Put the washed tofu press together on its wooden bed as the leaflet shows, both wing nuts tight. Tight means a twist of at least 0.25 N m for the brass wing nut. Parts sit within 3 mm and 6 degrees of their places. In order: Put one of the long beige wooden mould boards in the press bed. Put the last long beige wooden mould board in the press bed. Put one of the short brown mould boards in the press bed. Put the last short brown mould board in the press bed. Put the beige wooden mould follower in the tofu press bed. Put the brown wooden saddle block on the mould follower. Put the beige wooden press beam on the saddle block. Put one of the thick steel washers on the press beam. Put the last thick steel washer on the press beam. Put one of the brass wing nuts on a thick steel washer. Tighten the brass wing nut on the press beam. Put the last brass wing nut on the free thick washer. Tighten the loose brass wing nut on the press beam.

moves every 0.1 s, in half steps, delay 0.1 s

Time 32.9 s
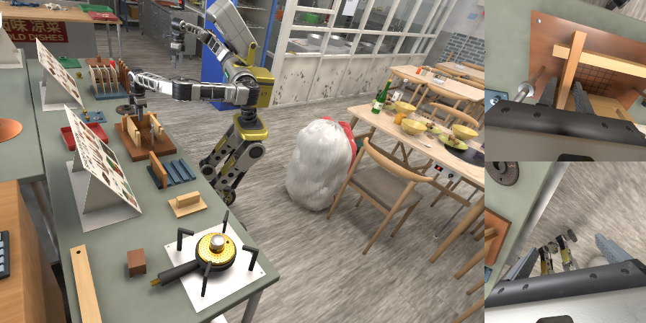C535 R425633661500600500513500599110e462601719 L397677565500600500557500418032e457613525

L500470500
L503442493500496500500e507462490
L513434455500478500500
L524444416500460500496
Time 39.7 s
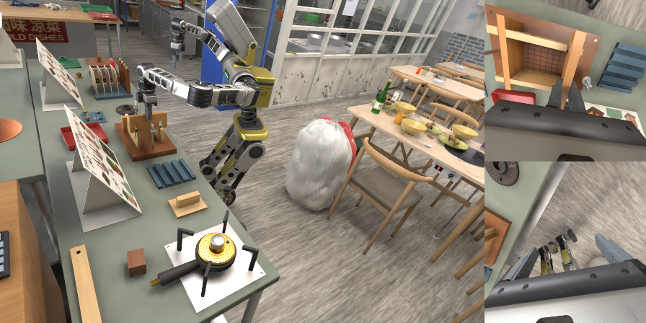C535 R425633661500600500513500599110e462601719 L418658535500600500556500417013e477602495

hold
L500516500498500499500
L500532500495500498500
L499538502492500494500
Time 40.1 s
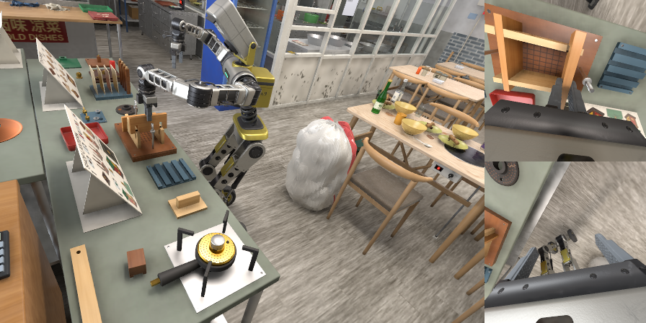C535 R425633661500600500513500599110e462601719 L418661536501600499556498417013e477604496

L499534502492500494500
L499524502495500498500
L499514502498500499500
L499506502
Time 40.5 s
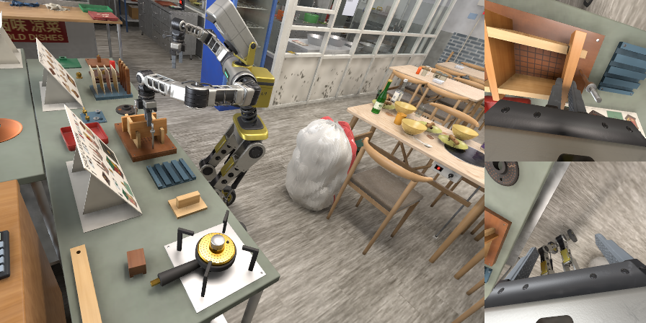C535 R425633661500600500513500599110e462601719 L417667536504600494556493417013e474606498

L498502504
L496500505502500501500
L496502505505500504500
L500504500508500506500
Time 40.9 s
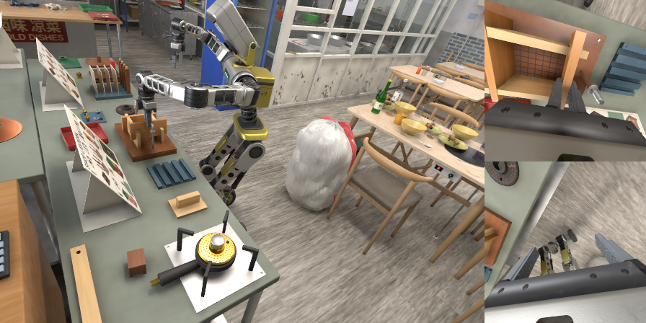C535 R425633661500600500513500599110e462601719 L417667536504600495556494417013e474606498

L503506499510500507500
hold
hold
L500500500
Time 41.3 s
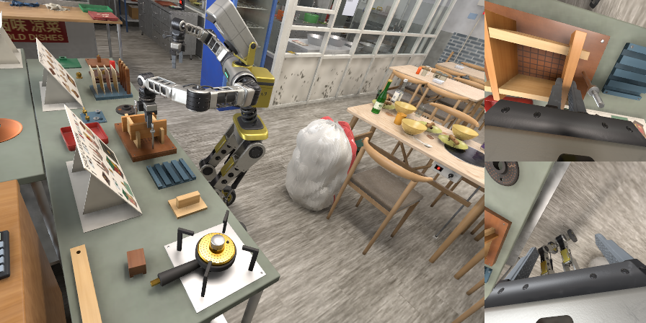C535 R425633661500600500513500599110e462601719 L417668536500600500556500417013e476607495

hold
L500502500
L500516500
L501530498
L501534498
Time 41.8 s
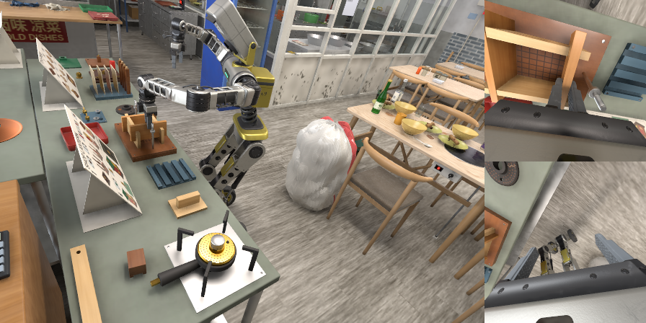C535 R425633661500600500513500599110e462601719 L417672536501600500556500417013e476609495

L500530500
L500520500
L500512500500500500519
hold
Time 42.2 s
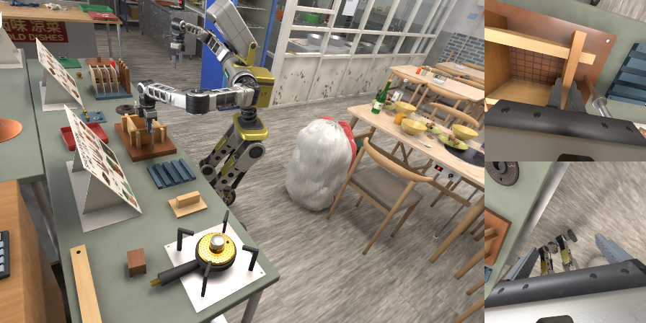C535 R425633661500600500513500599110e462601719 L417677536500600500556500417021e476611495

hold
hold
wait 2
L500472500
L500440500
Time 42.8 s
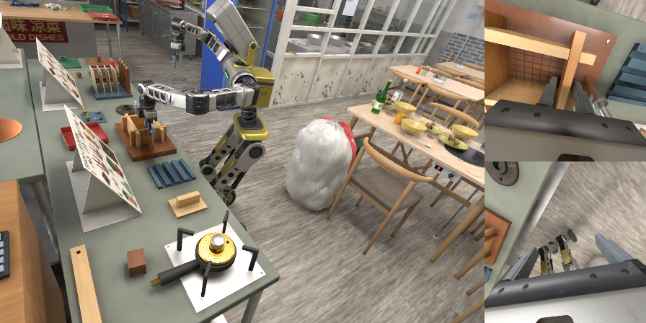C535 R425633661500600500513500599110e462601719 L417675536500600500556500417032e476610495

L500408500
L503390497500496500500
L516388479500478500500e524444491
L530404456500458500514
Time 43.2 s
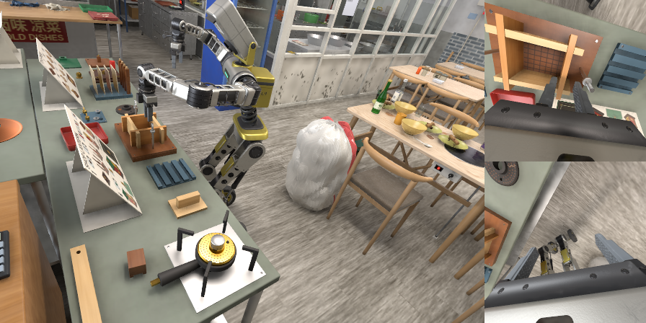C535 R425633661500600500513500599110e462601719 L419652534500600500562500421032e479600494

L548442431500432500500
L561484411500412500500
L568512401500402500500
L568526401501402498500
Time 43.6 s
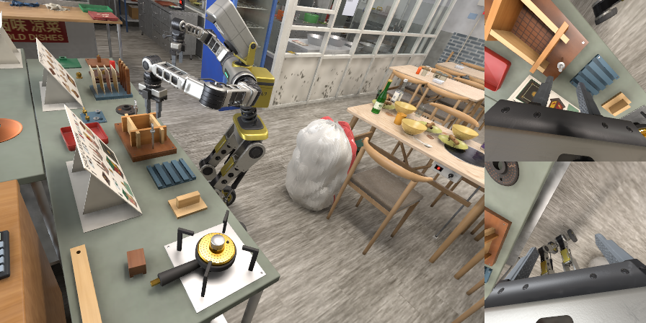C535 R425633661500600500513500599110e462601719 L431646516499600500596501471046e495599484

L567530403501402498500
L567532403500402500500
L569532403498402499500
L569532403499402497500e583522484
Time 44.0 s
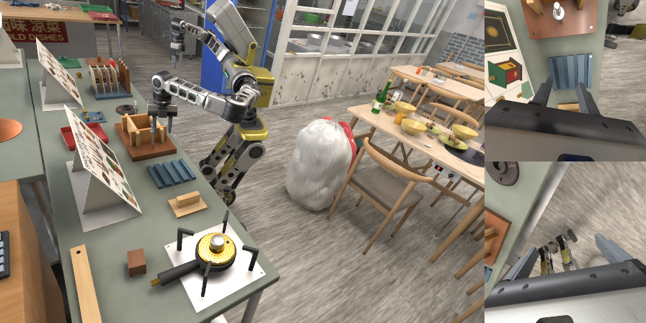C535 R425633661500600500513500599110e462601719 L446653495500600500590500544046e515605476

L568532401500402500500e583522491
L568530401500402500500
L567530403500402500500
L567530403498402499500
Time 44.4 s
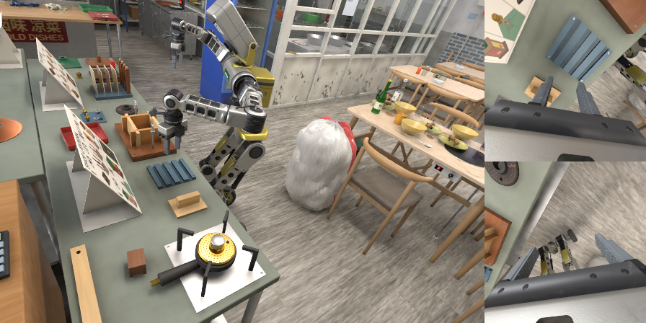C535 R425633661500600500513500599110e462601719 L459659476500600501544499590046e529610475

L567532403498402499500
L566534405500404500500
L560536413500412500500
L552536427498426499500
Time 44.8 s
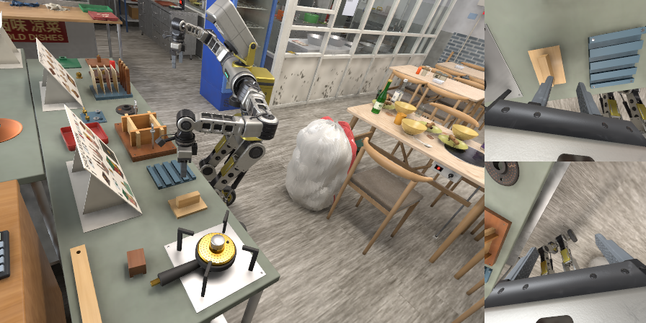C535 R425633661500600500513500599110e462601719 L475667452500600501465499594046e543615476

L534542454498454499500
L514544478498478499500
L503530493
L500512500
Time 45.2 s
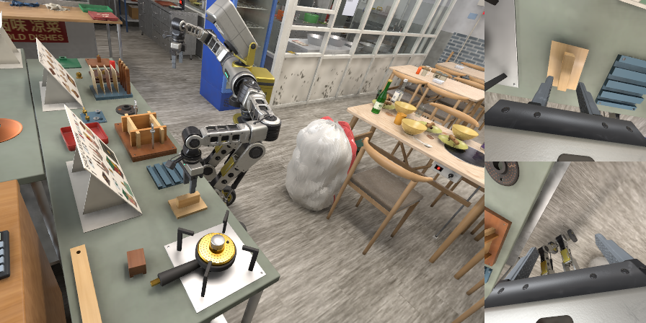C535 R425633661500600500513500599110e462601719 L479675446500600500444500583046e544616476

L499504502
hold
hold
hold
L500526500
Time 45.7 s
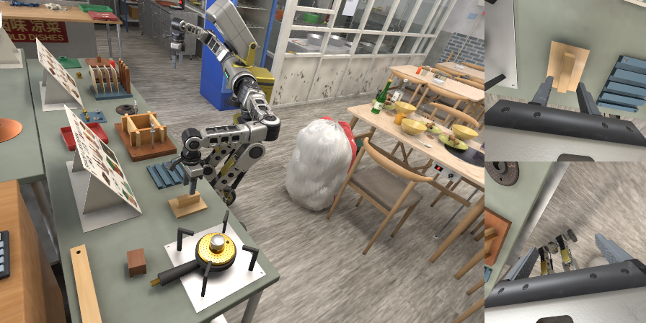C535 R425633661500600500513500599110e462601719 L479676446500600500445500583046e544616476

L500552500
L500560500
L500554500
L500536500
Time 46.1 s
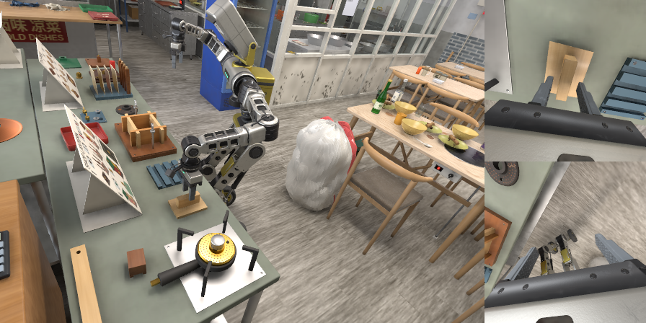C535 R425633661500600500513500599110e462601719 L479686446500600500445500583046e542616476

L500516500
L500504500
hold
hold
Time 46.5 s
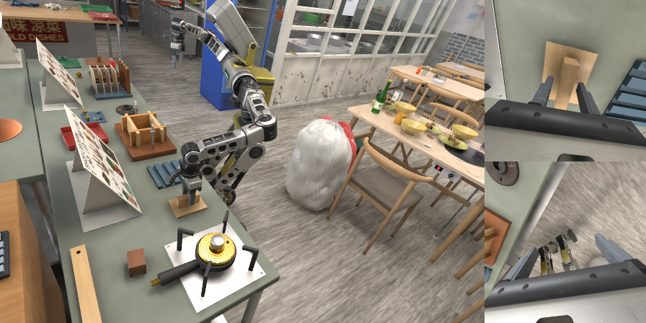C535 R425633661500600500513500599110e462601719 L479690446500600500445500583046e542616476

L500500500500500500460
L500500500500500500460
L500500500500500500465
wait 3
L500470500
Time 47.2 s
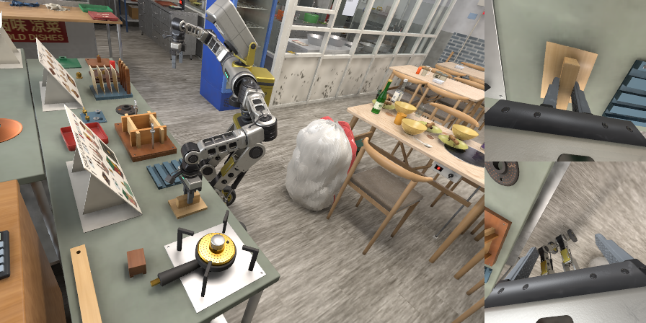C535 R425633661500600500513500599110e462601719 L479690446500600500445500583023e542616476

L499438502
L493408510500504500500
L484392521500510500500
L467396545500518500500
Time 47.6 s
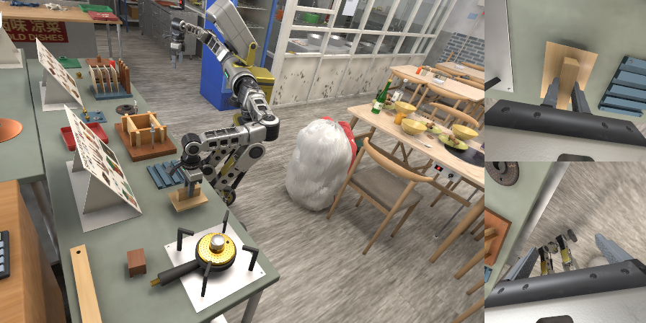C535 R425633661500600500513500599110e462601719 L478675447500600499447500585023e544615476

L452414569501528498500
L441436585501538498500
L434452595502542501500e450480493
Re504496502 L432462601502542501500e443472495
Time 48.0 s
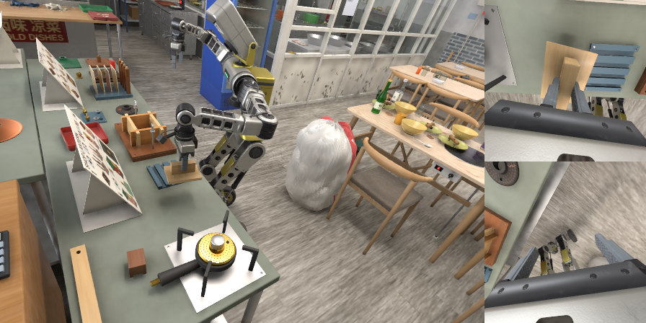C535 R425633661500600500513500599110e462601719 L468658463500600499468501595023e536612475

L429468602500542500500
L430468600500544500500
L432470601502544501500
L432468601502544501500
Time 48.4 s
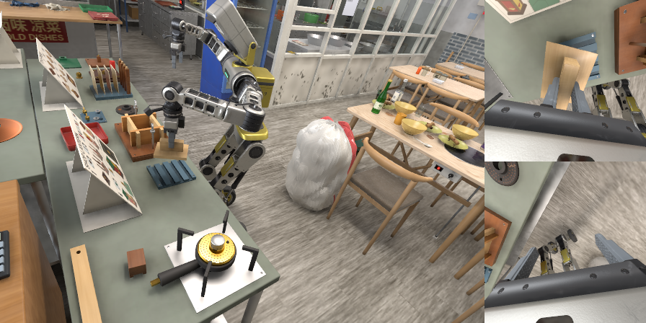C535 R425633661500600500513500599110e462600719 L452650485500600500500500600023e521606475

L430466600500542500500e412460520
L430466600500542500500
L430468600500544500500
L430470600502544501500
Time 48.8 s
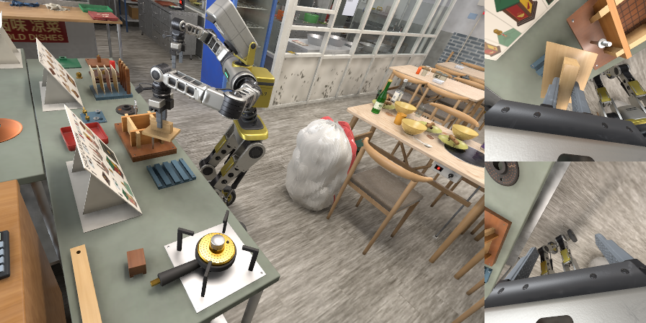C535 R425633661500600500513500599110e462600719 L437643507500600499533500595023e500598482

L430468600502542501500
L432468601500542500500
L432470601499542502500
L430480598501542503500e422480577
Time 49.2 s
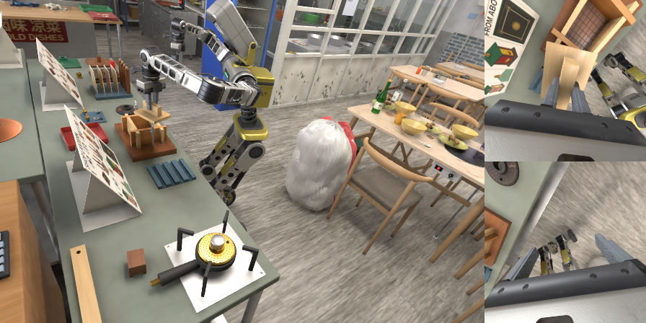C535 R425633661500600500513500599110e462600719 L422637530501600500562500579023e480593495

L435498594502542501500e431490577
L447528575500534500500
L464558552499522502500
L480578526501510503500
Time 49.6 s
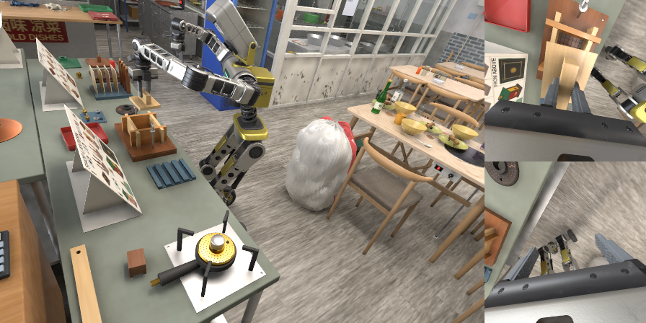C535 R425633661500600500513500599110e462600719 L409639548501600500581500559023e468594509

L492584508502504501500
L498576499
L501560498
L501536498
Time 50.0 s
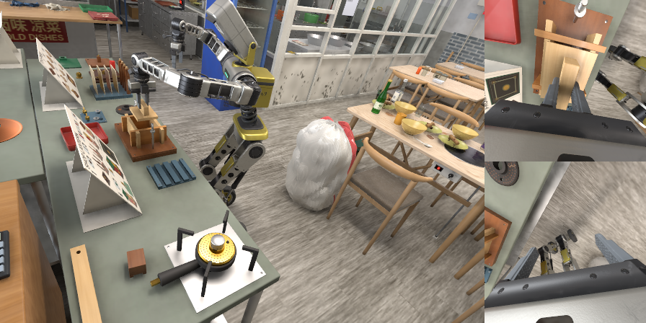C535 R425633661500600500513500599110e462600719 L407656551500600500583500556023e466602509

L501514498
hold
hold
hold
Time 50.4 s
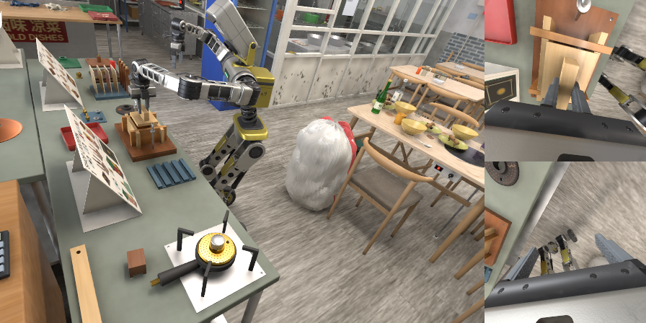C535 R425633661500600500513500599110e462600719 L408659550500600500583500556023e466603508

L499506502
L499514502
L500514500
L500510500
L500510500
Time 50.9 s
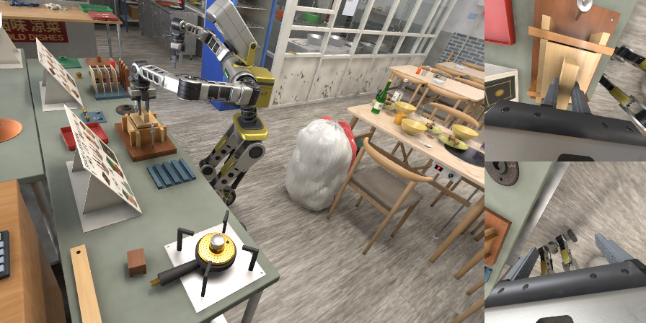C535 R425633661500600500513500599110e462600719 L407662551500600500583500556023e466604508

L500510500
L500506500
hold
hold
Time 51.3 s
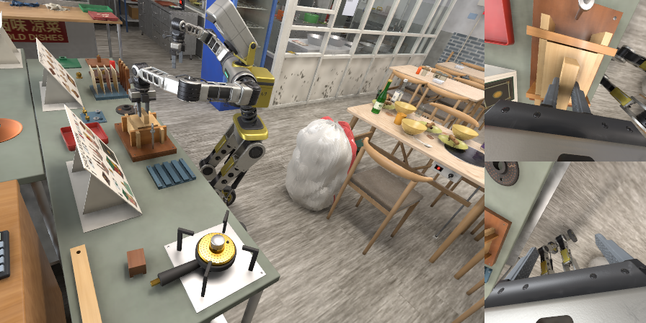C535 R425633661500600500513500599110e462600719 L407664551500600500583500556023e466605508

L500522500
L500544500
L500558500
L500558500
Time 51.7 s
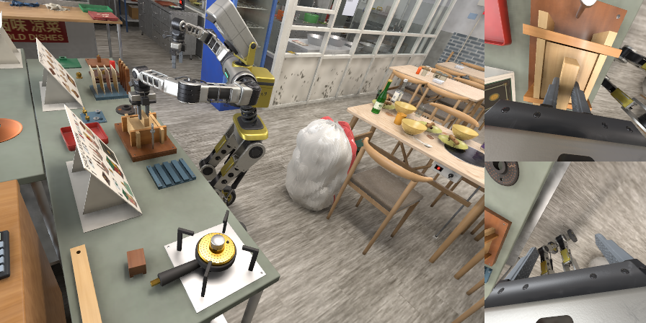C535 R425633661500600500513500599110e462600719 L407670551500600500583500556023e465609508

L500556500
L500548500
L500530500
L500514500500500500519
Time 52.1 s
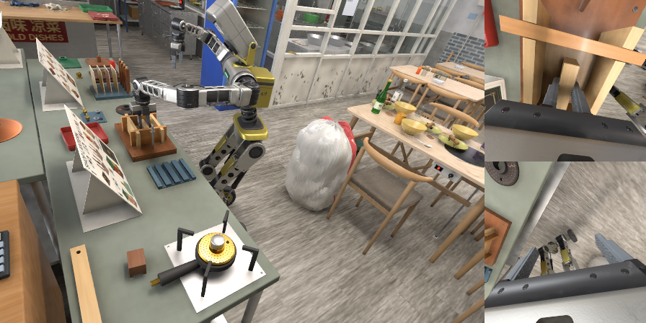C535 R425633661500600500513500599110e462600719 L407682551500600500583499556023e465614509

hold
hold
hold
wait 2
L500476500
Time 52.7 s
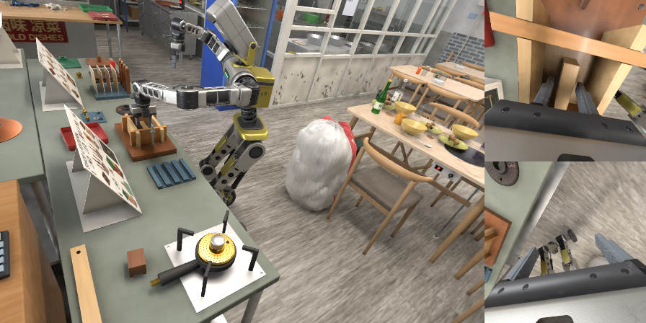C535 R425633661500600500513500599110e462600719 L407683551500600500583499556042e465614509

L500446500
L500418500e506454496
L500400500
L500392500
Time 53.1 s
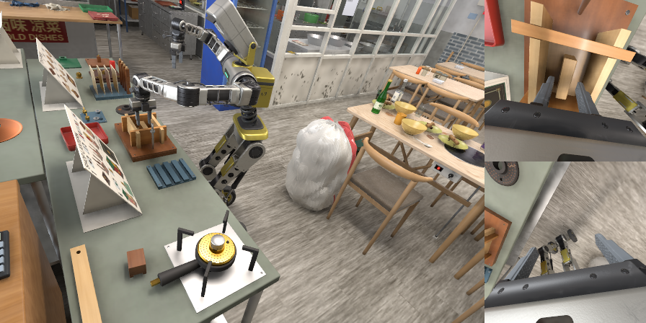C535 R425633661500600500513500599110e462600719 L407669550500600500583500556042e466605508

L500396500
L500418500
L499444502
L499472502
